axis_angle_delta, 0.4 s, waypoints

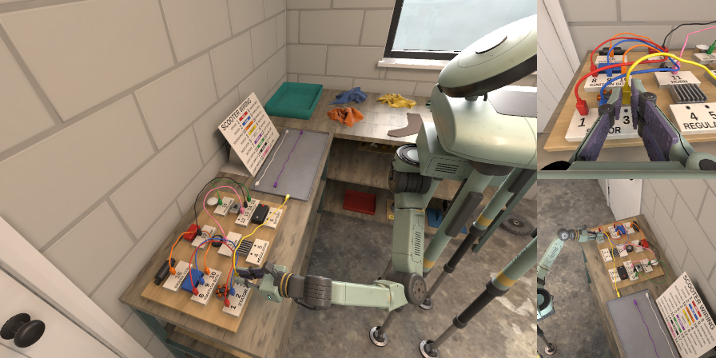R 686 467 87, 94 -6 -34, -6 -100 -1, 12. Base. Camera 439 808 812, 28 -71 -64, -94 -33 -5

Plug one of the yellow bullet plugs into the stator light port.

position: 0.0 0.0 0.1; gripper: 0.7
base: 0.0 0.0 0.0
